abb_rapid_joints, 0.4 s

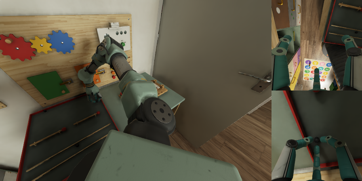R joints -66 130 21 79 138 -56 14, 497 -489 36, 0 0 -100, 99 13 0, 24, tips 0 -20 147, 17 10 147, -17 10 146. L joints 113 19 -103 70 -105 113 -78, 577 117 291, 0 0 -100, 0 -100 0, 142, tips 0 82 147, 71 -41 147, -71 -41 147. Torso joints 249. Base. Head -75 41. Camera 48 -83 592, 20 -72 -66, -96 -27 0
T_ROB_R: MoveAbsJ [-65.6,130.4,21.2,78.8,138.1,-55.8,13.7], vmax, fine, tool0;
T_ROB_R: g_MoveTo 23.6;
T_ROB_R: Set_thumb [0.0,-20.0,146.6];
T_ROB_R: Set_index [17.5,9.7,146.8];
T_ROB_R: Set_middle [-16.9,9.7,146.4];
T_ROB_L: MoveAbsJ [113.0,19.2,-103.3,70.1,-105.1,113.0,-78.1], vmax, fine, tool0;
T_ROB_L: g_MoveTo 142.1;
T_ROB_L: Set_thumb [0.0,82.0,146.6];
T_ROB_L: Set_index [71.1,-41.0,146.5];
T_ROB_L: Set_middle [-71.1,-41.0,146.5];
Set_torso [248.8];
Set_base [0.0,0.0,0.0];
Set_head [-74.6,41.4];

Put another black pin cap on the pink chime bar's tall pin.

T_ROB_R: MoveAbsJ [-65.8,135.0,13.3,77.9,145.8,-48.9,5.7], vmax, fine, tool0;
T_ROB_R: g_MoveTo 23.9;
T_ROB_R: Set_thumb [0.0,-19.6,146.6];
T_ROB_R: Set_index [17.0,9.9,146.1];
T_ROB_R: Set_middle [-17.2,9.8,146.5];
T_ROB_L: MoveAbsJ [113.1,19.1,-103.3,70.1,-105.0,113.1,-78.2], vmax, fine, tool0;
Set_torso [247.7];
Set_base [0.1,0.0,0.0];
Set_head [-74.4,41.5];
